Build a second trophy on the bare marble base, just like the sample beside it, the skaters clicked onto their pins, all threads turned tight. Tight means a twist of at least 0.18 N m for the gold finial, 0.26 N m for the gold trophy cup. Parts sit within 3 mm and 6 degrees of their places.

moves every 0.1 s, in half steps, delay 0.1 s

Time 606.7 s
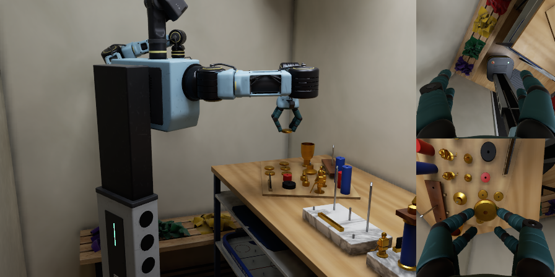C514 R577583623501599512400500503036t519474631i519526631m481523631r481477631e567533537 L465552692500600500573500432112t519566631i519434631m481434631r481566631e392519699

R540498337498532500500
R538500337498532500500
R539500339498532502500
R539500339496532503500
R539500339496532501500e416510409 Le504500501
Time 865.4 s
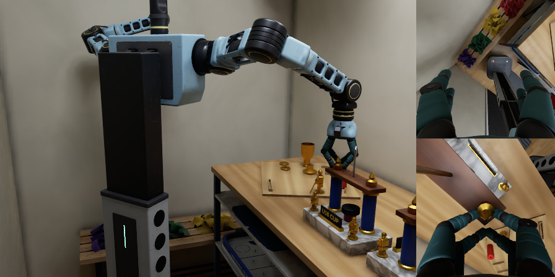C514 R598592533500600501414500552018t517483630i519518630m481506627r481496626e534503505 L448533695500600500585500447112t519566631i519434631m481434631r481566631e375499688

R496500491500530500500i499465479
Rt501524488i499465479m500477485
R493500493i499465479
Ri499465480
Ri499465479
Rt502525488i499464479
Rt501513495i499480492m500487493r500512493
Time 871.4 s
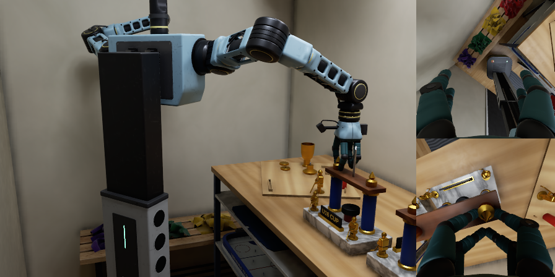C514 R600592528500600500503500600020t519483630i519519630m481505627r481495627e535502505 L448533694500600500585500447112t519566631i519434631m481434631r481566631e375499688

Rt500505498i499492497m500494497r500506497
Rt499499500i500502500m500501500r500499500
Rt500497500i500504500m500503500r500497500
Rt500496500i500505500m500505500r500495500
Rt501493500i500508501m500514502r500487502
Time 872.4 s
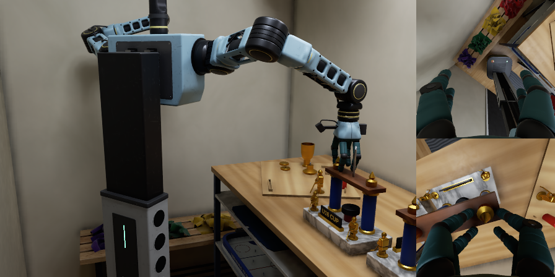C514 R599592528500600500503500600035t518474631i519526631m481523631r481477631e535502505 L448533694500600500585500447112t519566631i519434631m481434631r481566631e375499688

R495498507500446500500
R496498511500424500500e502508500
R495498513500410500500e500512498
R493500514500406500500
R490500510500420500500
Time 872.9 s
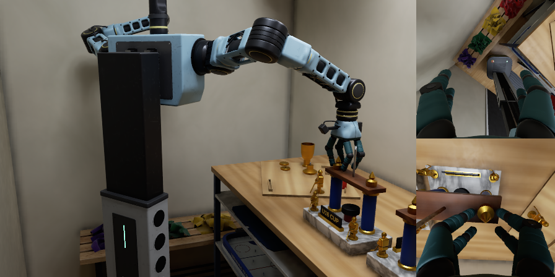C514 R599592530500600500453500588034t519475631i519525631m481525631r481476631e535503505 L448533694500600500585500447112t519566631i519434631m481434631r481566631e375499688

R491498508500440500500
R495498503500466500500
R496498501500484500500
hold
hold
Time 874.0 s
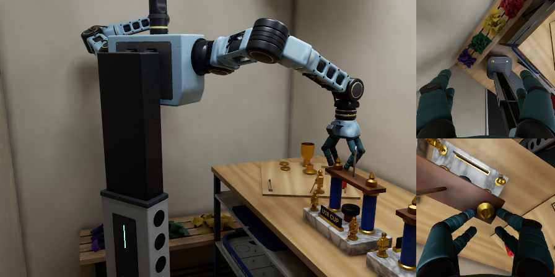C514 R599591533500600500431500572034t519475631i519525631m481525631r481476631e536503506 L448533694500600500585500447112t519566631i519434631m481434631r481566631e375499688

R511496512t500504500i500494500m500495500r500505500
Ri500490500
R501498504t500504500i500495500m500495500r500505500
Rt500504500i500495500m500495500r500505500
Rt500504500i500496500m500495500r500505500
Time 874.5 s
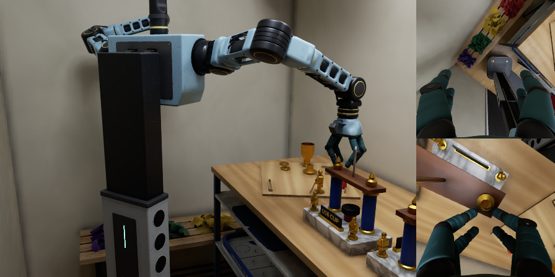C514 R601591535500600500431500572022t519480631i519518631m481520631r481481631e538503506 L448533694500600500585500447112t519566631i519434631m481434631r481566631e375499688

Rt500504500
Rt500503499i500495498m500495498r500505498
Rt500511496i500483493m500482493r500518493
Rt500503499i500494498m500494498r500506498
R498498498500510500500t500509497i500486494m500485494r500514494
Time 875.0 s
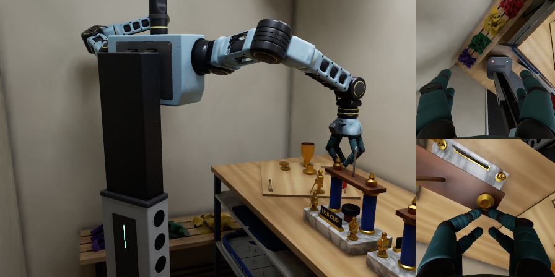C514 R601591535500600500431500572004t519488629i519509628m481509628r481491628e538503506 L448533694500600500585500447112t519566631i519434631m481434631r481566631e375499688

R499498496500522500500t500496503i500509504m500508504r500492504e498504498
R501498494500538500500i500511504m500508503r500492503
R502498491500548500500
R502498489500556500500t500497501i500506502
R502500489500558498500t500498500i500501500
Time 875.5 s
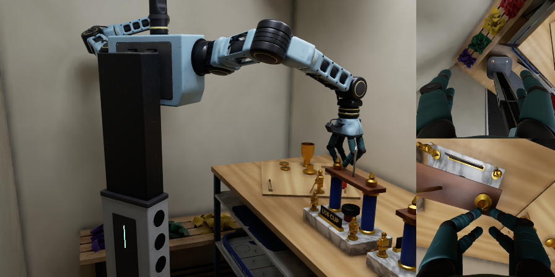C514 R602591534500600500451500587014t518486631i519516631m481514631r481486631e538503506 L448533694500600500585500447112t519566631i519434631m481434631r481566631e375499688

R500500490500558498500e498500498
R498498490500556500500e498500498
R496498491502550500500e498502498
R494498493500542500500e498500498
R495498495500528500500
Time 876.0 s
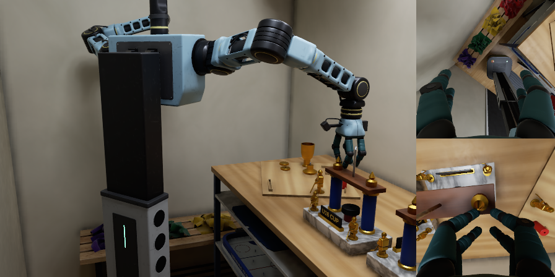C514 R603591532500600500487500599016t518483631i519515631m481515631r481485631e538503506 L448533694500600500585500447112t519566631i519434631m481434631r481566631e375499688

Rt501502499
Rt501503499
hold
Rt502503499
Rt502504499
Rt502490499i500513500m500513500r500487500
Rt501487499
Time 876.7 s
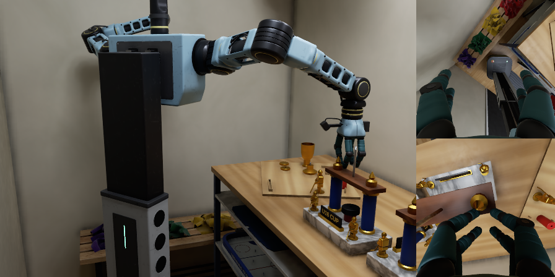C514 R603591531500600499493501600018t519482631i519517631m481516631r481484631e538503506 L448533694500600500585500447112t519566631i519434631m481434631r481566631e375499688

Rt501486499r500488500
Rt500491499
Rt500496500
Rt499502501
R498500498500492500500
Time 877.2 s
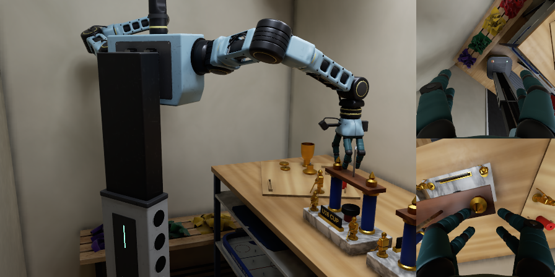C514 R602591532500600499493501600044t519468630i519528631m481528631r481472631e538503506 L448533694500600500585500447112t519566631i519434631m481434631r481566631e375499688

R494500499500482500500
R487500498500462500500t500502500
R484502499500442500500
R480504500500428500500
R479504498500420500500e482504491
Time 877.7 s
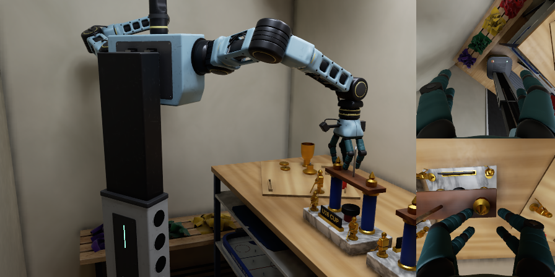C514 R600591532500600499465501594040t519472631i519528631m481528631r481472631e537502506 L448533694500600500585500447112t519566631i519434631m481434631r481566631e375499688

R481504498500424500500
R485502497502438500500
R489500498502458500500
R492500500500478500500
hold
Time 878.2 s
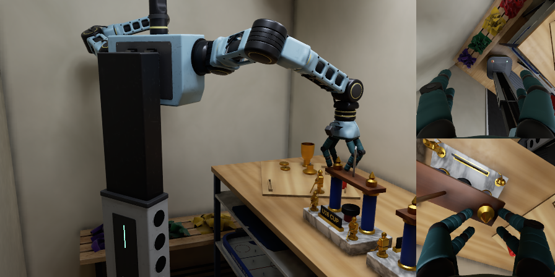C514 R598592531500600500431500572040t519472631i519528631m481528631r481472631e534503505 L448533694500600500585500447112t519566631i519434631m481434631r481566631e375499688

hold
hold
Rt500506500i500494500m500494500r500505500
Rt500512500i500488500m500488500r500512500
Rt500512500
Rt500505498i500492498m500492498r500508498
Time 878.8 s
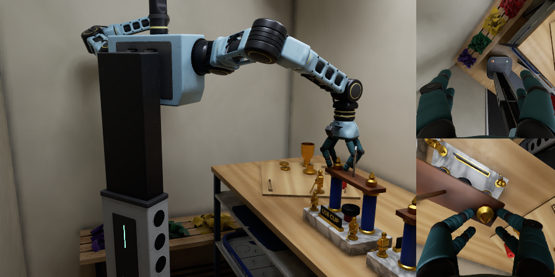C514 R598592532500600500430500571027t519479631i519522631m481521631r481478631e535503505 L448533694500600500585500447112t519566631i519434631m481434631r481566631e375499688

Rt500514494i500478491m500479491r500521491
Rt500524488i500464480m500468481r500532481
R498498498500502500500t500527486i500462476m500467478r500533479
R500498498500512500500t500529486i500460475m500475483r500525484
R501498496500522500500t500528486
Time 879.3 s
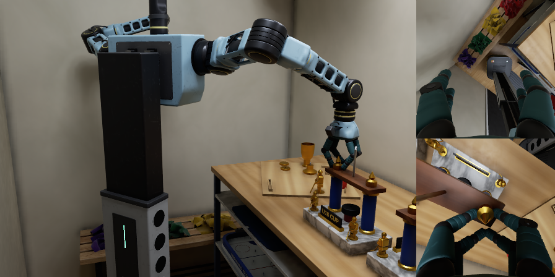C514 R598592531500600500430500572021t519481630i519518630m481505625r481495625e535503505 L448533694500600500585500447112t519566631i519434631m481434631r481566631e375499688

R503496495500538500500
R503496495500548498500
R505496495500556498500e498502498
R507498494500558498500
R509498494500560500500
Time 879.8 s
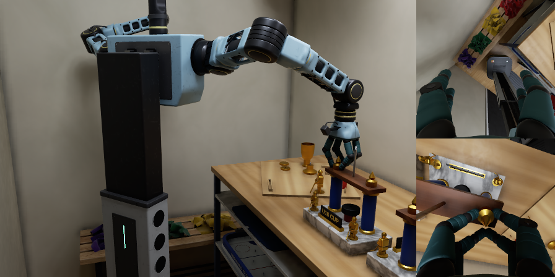C514 R598592530500600500454500589018t519484629i519518630m481505626r481495626e534503505 L448532694500600500585500447112t519566631i519434631m481434631r481566631e375499688

R507498494500560500500t500525488r500524483
R507498494500554500500
R507498496500544498500t500524488i500461474m500475482r500525482
R507498494500528498500t500513494i500477485m500476485r500523485
Rt500509497i500482490m500481490r500518490
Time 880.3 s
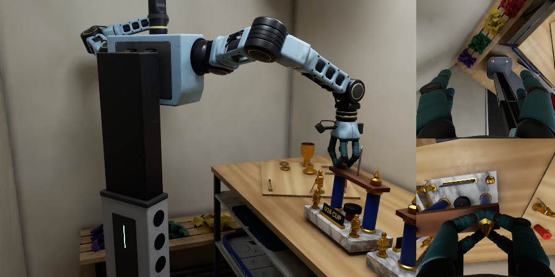C514 R598592529500600500489500599000t519495625i519505626m481503625r481496626e535502505 L447533694500600500585500447112t519566631i519434631m481434631r481566631e375499688

Rt500493505i500505504m500508506r500496503
Rt500498502i500497500m500501502r500505499
Rt500500501i500495498m500499500r500507497
Rt500494503i500510504m500513506r500492503
Ri500512504m500516506
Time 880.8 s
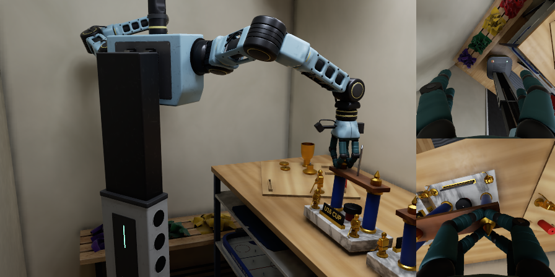C514 R598591528500600500492500600000t519491628i519505628m481503626r481494628e535501505 L447533694500600500585500447112t519566631i519434631m481434631r481566631e375499688

Rt500494502i500514504m500518507r500489503
R505504503i500515504m500519506r500495501
Rt500498500i500515504m500517505
Ri500515504m500517505
Ri500515504m500517505
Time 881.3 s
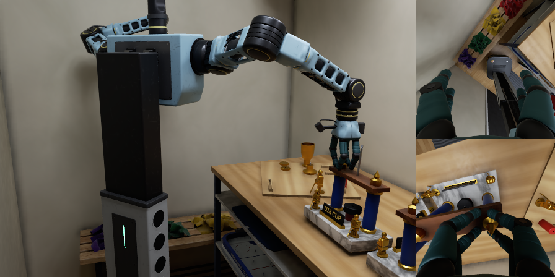C514 R598591527500600500493500600010t519485631i519511629m481511629r481485631e534501505 L447532694500600500585500447112t519566631i519434631m481434631r481566631e375499688

R503500504500500500500i500516504m500517505
Ri500516504m500517505
Ri500516504m500517504
Ri500515503m500516503
Ri500515503m500512502
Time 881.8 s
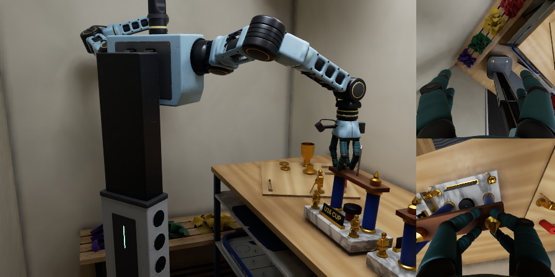C514 R598591527500600500493500600019t519484631i519519632m481523633r481485631e534501505 L447532694500600500585500447112t519566631i519434631m481434631r481566631e375499688

Ri500502501m500495499
Rt500502500i500491499m500488498
Ri500488498m500487497
R498500500t499492499i500499497m500502497r500490500
Rt499489499i500504497r500489500
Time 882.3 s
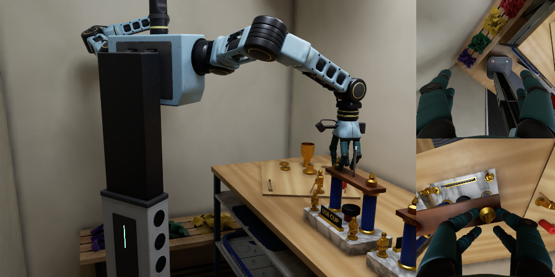C514 R599591528500600500493500600023t519483632i519523633m481518632r481485631e534501505 L448533694500600500585500447112t519566631i519434631m481434631r481566631e375499688

Rt499488499m500508499
Rt500495500i500503499
Rt501500500i500501500
hold
R498494500
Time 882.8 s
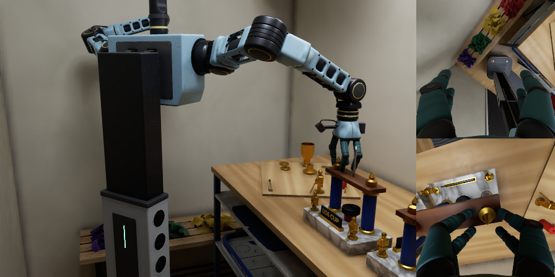C514 R599591528500600500493500600038t518473631i519527631m481526631r481474631e534501505 L448533694500600500585500447112t519566631i519434631m481434631r481566631e375499688

R496480503t500501500
R496462511500496500500
R492442530500492500500
R487436558500484500500
R483450589500476500500e509492506
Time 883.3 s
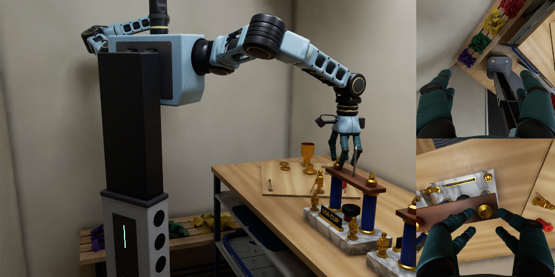C514 R599586530500600500491500600036t519474631i519527631m481526631r481474631e533499505 L448533694500600500585500447112t519566631i519434631m481434631r481566631e375499688

R479470619500468500500e529502512
R478488641500464502500e549512519
R476496652500460502500e565516528
R475500658500458502500e579522539
R473500659502458500500e583528546
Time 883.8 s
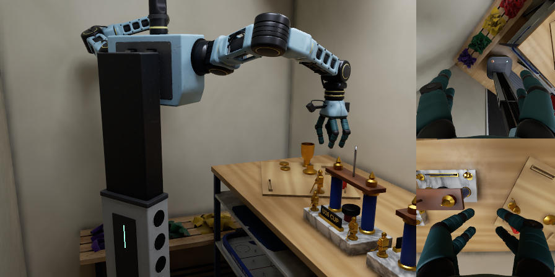C514 R595580553500600499470501595036t519474631i519527631m481526631r481474631e539499508 L448533694500600500585500447112t519566631i519434631m481434631r481566631e375499688

R473500659502458500500
R473506659502458500500
R474524661502458500500
R472546661502458500500
R474576661502458500500
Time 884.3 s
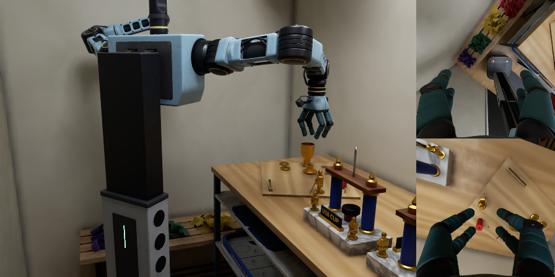C514 R590582590500600498440501580036t519474631i519527631m481526631r481474631e563509525 L448533694500600500585500447112t519566631i519434631m481434631r481566631e375499688

R473598659502458500500
R473612659502458500500
R471616659502458500500
R473618657502458500500e525586660
R473618650502460500500
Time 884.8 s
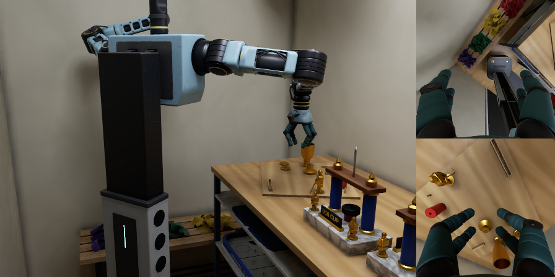C514 R585603624499600498419500559036t519474631i519527631m481526631r481474631e575527555 L448533694500600500585500447112t519566631i519434631m481434631r481566631e375499688

R478614633504464497500
R482604610504470497500
R485582579504478497500
R492556551502486498500
R497530523502492498500
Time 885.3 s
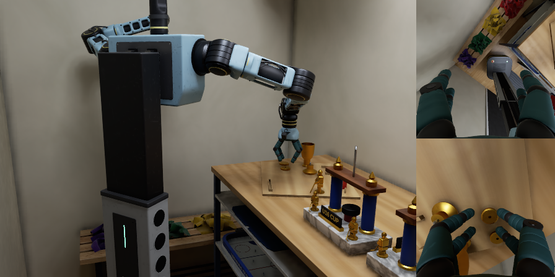C514 R581624649499600499408500539036t519474631i519527631m481526631r481474631e572540580 L448533695500600500585500447112t519566631i519434631m481434631r481566631e375499688

hold
hold
hold
hold
hold
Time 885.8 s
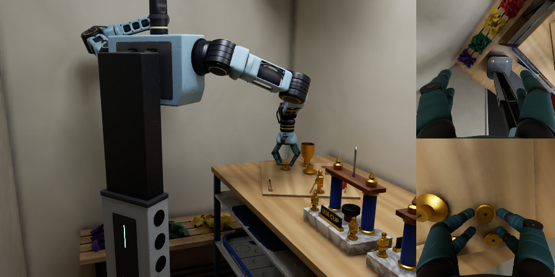C514 R581627651500600499407500537036t519474631i519527631m481526631r481474631e571541581 L448533694500600500585500447112t519566631i519434631m481434631r481566631e375499688

hold
R502500498
R503500495
hold
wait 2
R497498495
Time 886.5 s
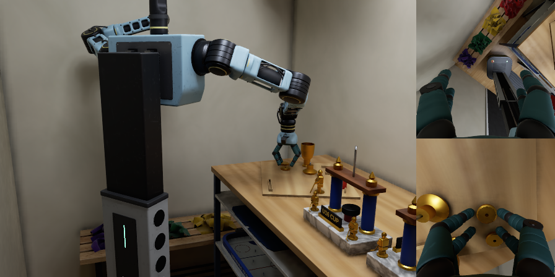C514 R581627650500600499407500537036t519474631i519527631m481526631r481474631e571541581 L448533694500600500585500447112t519566631i519434631m481434631r481566631e375499688

R493502493
R493512493
R495520495502500500500
R497524496
R497522496
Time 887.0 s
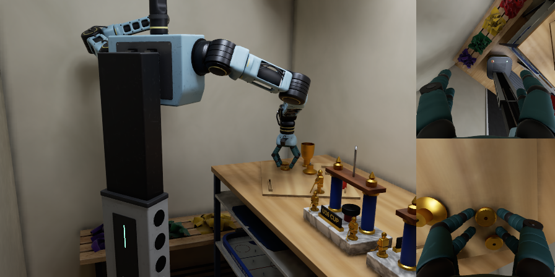C514 R580630649500600500407500537036t519474631i519527631m481526631r481474631e571542581 L448533694500600500585500447112t519566631i519434631m481434631r481566631e375499688

hold
R498506498
hold
Rt500504500i500496500m500495500r500505500
hold
Rt500504500i500496500
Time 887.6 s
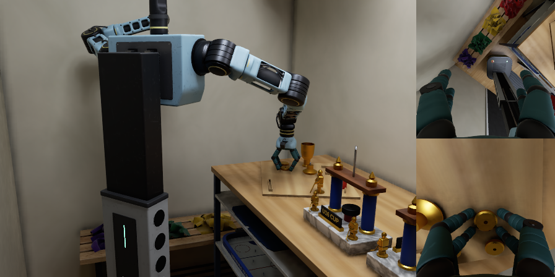C514 R580632649500600500407500537035t519475631i519526631m481526631r481474631e570542581 L448533694500600500585500447112t519566631i519434631m481434631r481566631e375499688

Rt500504500i500496500m500496500r500504500
Rt499500500i500499500m500499500r500501500
Rt500503499i500495499m500494499r500506499
Rt500502500i500498500m500499500r500501500
Rt500504499i500495499m500495499r500505499
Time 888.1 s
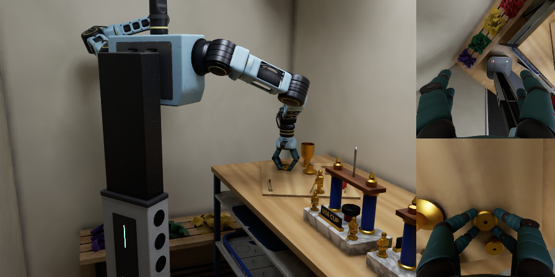C514 R580632649500600500407500537024t518480630i519520630m481519631r481481631e570542581 L448533694500600500585500447112t519566631i519434631m481434631r481566631e375499688

Rt500507498i500490497m500490497r500510497
Rt500509497i500485495m500485494r500515494
hold
Ri500488496m500488496r500512496
Rt500505499i500490497m500491497r500510497
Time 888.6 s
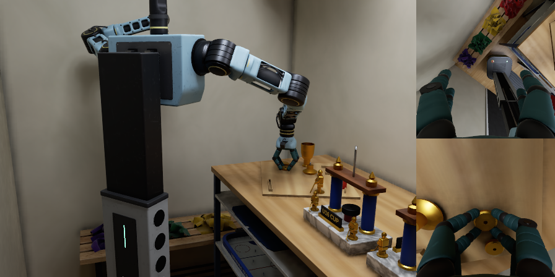C514 R580632649500600500407500537018t519483630i519517630m481516630r481484630e570542581 L448533694500600500585500447112t519566631i519434631m481434631r481566631e375499688

Ri500491497r500509497
Rt499504499i500492497m500492497r500508497
Ri500494498m500494498r500507498
Rt499502499i500496499m500496499r500505498
R500490498t500501499i500497499m500497499r500504498
R500476498i500497499m500497499r500504499
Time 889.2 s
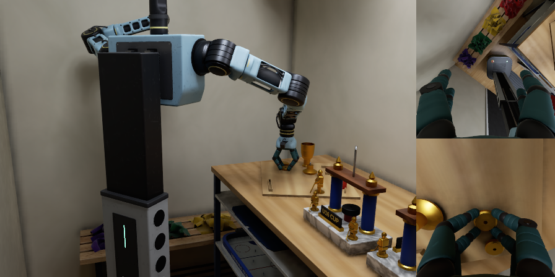C514 R580632649500600500407500537019t519482630i519518630m481517630r481483630e570542581 L448533694500600500585500447112t519566631i519434631m481434631r481566631e375499688

R500448498t500503499i500496498m500495498r500506498
R499420496t499506499i500491497m500491497r500510497
R501396484500504500500t499507498i500488496m500488496r500513495
R505382464500510500500t499507498i500488496
R509378433498516500500t500506498i500490496m500490496r500511496
